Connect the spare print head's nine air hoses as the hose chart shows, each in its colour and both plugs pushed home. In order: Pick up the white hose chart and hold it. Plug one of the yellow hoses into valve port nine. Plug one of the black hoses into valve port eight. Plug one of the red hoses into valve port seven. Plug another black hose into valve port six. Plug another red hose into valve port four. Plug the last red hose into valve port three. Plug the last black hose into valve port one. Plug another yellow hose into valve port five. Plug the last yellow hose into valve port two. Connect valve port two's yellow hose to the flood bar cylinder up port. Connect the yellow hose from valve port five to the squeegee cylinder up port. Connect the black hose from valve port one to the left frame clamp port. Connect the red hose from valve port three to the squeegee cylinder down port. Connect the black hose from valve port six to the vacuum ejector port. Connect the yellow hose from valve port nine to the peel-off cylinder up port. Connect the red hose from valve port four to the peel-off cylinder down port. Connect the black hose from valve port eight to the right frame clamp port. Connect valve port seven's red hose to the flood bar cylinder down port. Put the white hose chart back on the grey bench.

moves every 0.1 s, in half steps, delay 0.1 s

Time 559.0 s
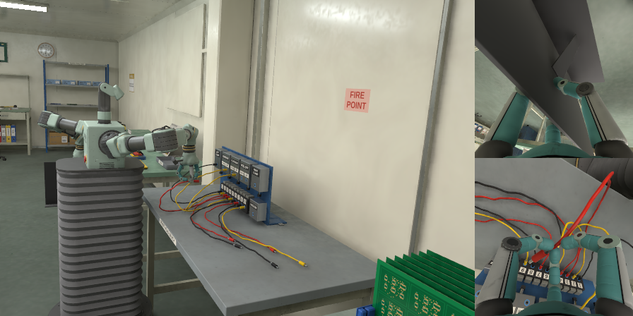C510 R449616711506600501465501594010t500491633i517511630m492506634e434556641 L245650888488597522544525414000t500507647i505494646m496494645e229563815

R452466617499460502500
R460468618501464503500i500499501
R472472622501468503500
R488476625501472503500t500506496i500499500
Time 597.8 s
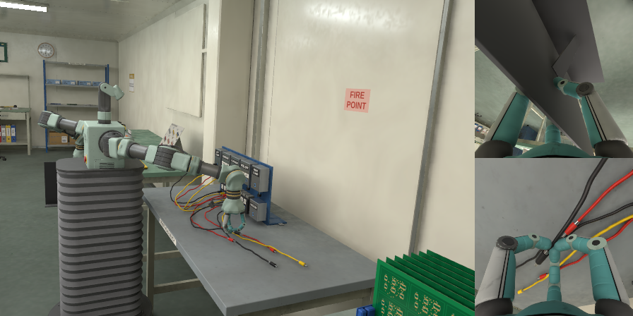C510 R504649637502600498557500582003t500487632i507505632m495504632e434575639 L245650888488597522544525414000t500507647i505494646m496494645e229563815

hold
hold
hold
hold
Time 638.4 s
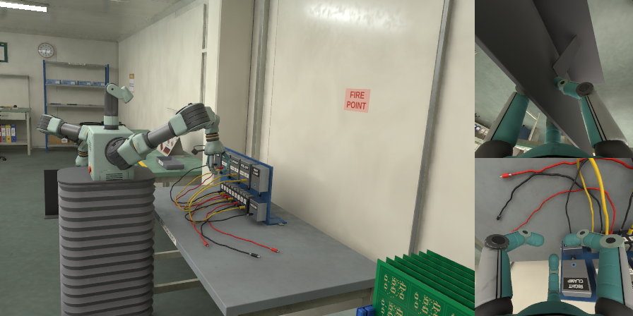C510 R484598680520598493535500594034t500475632i522513633m478512633e464530616 L271650834488597522543525414000t500507647i505494646m496494645e255563761

R489510420502544505500
R489518420502544505500
R488528422503544503500
R488538422503544503500
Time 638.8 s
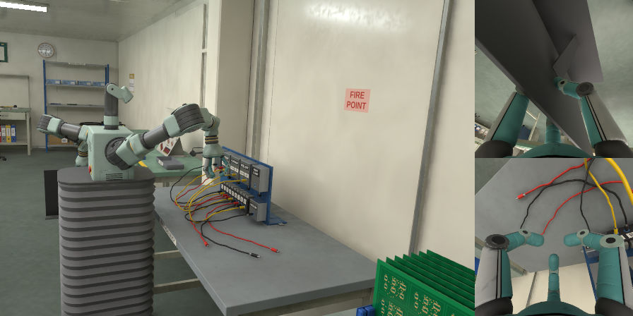C510 R482601665514598490561499579034t500475632i522513633m478512633e459532603 L271650834488597522543525414000t500507647i505494646m496494645e255563761

R488550422503544503500e490550436
R489562420503544503500e496576432
R489578420503544503500e495592429
R489590420503544503500e490596431
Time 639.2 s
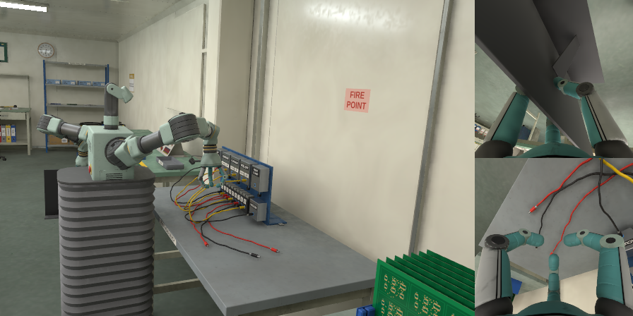C510 R480611652510599488579499561034t500475632i522513633m478512633e457543591 L271650834488597522543525414000t500507647i505494646m496494645e255563762

R490596422503542503500e484594435
R490592427504540502500e476584438
R491578439504534502500e475574449
R491560452502526501500e478558461
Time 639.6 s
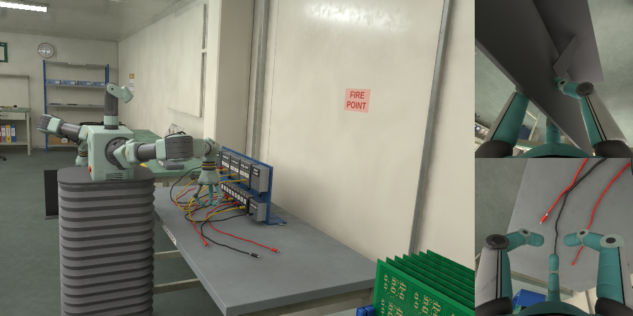C510 R478627640505599489592500540034t500475632i522513633m478512633e454558580 L271650834488597522543525414000t500507647i505494646m496494645e255563762

R494534471502516501500
hold
hold
R500500496
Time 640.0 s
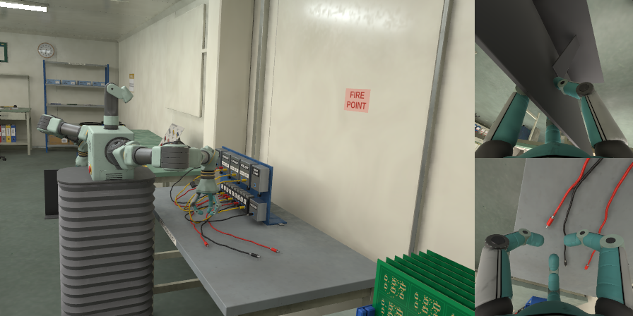C510 R477631637504599489594500534034t500475632i522513633m478512633e452562578 L271650834488597522543525414000t500507647i505494646m496494645e255563762

hold
hold
hold
R501520498503498499500t500504500i496498500m503498500
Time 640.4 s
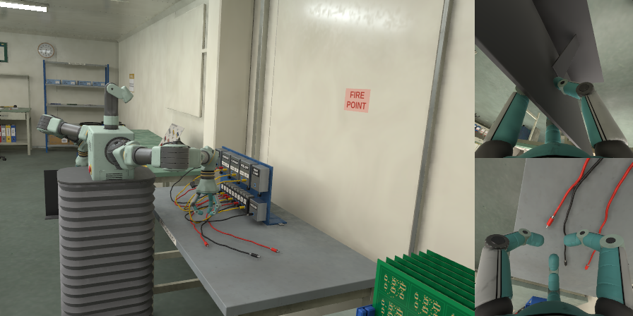C510 R477631637504599489594500533034t500475632i522513633m478512633e452563577 L271650834488597522543525414000t500507647i505494646m496494645e255563762

R500542500506496501500t500501500i498498499m502499499
R500572500509494504500t500504498i494496497m506497497
R500594500511492505500t500499500i499499500m501499500
R500608500512490503500t500503499i496498498m504498498
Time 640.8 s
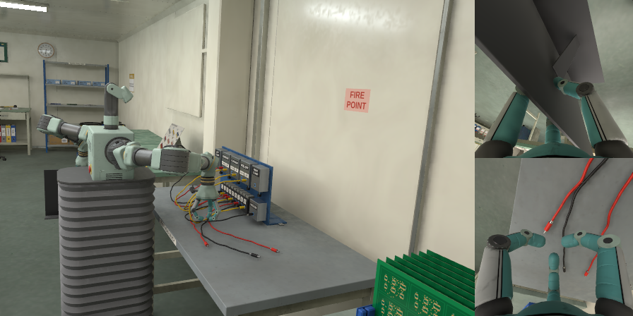C510 R477642637502600493593500536026t500478631i517510631m482510631e452567577 L271650834488597522543525414000t500507647i505494646m496494645e255563762

R500610500512492503500t500501501i501501501m499500501
R498594499t500502499i497499499m502499499
R499574497t500499501i501501502m499501502
R499554497t500500501
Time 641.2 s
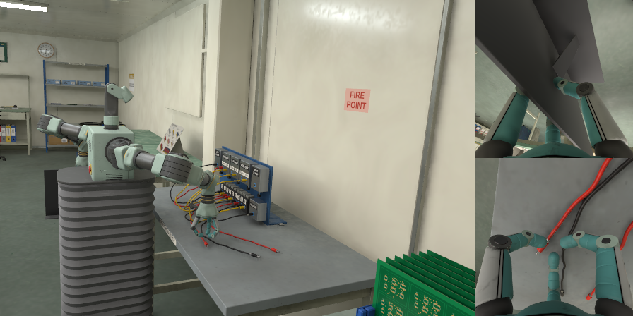C510 R477658638501600497592500539023t500479631i516510631m483510631e453573578 L271650834488597522543525414000t500507647i505494646m496494645e255563762

R499538497i502501501
R499522497
hold
Rt500505500i497498501m504497500
